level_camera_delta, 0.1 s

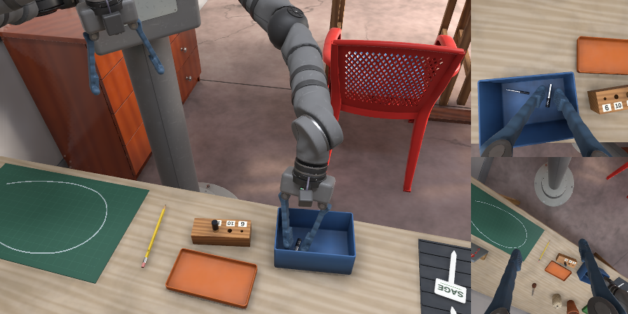R -258 438 711, 0 100 0, 89 0 45, 124. L 80 720 474, -15 92 -36, -92 0 39, 18. Camera 1558, -5 69 72, 100 7 0

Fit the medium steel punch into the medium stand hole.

R500500500 L497515498500500501495
